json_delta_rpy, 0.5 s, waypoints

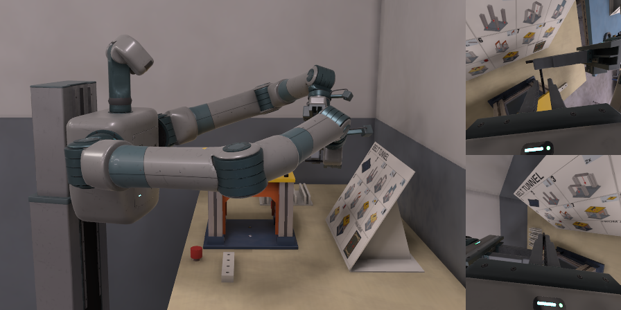R 647 129 241, -1 84 -55, 0 -55 -84, 5. L 593 132 251, 1 -55 -84, -1 -84 55, 24. Base. Camera 720 -1487 580, -22 96 -20, 97 22 0

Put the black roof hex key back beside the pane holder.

{"right": {"position": {"x": -0.1, "y": 0.1, "z": 0.1}, "grip": 0.00}, "left": {"position": {"x": 0.3, "y": -0.5, "z": -0.2}, "rotation": {"roll": 0.2, "pitch": 0.9, "yaw": 0.0}, "grip": 0.00}, "base": {"forward": 0.3, "left": 0.0, "turn_left": 0.0}}
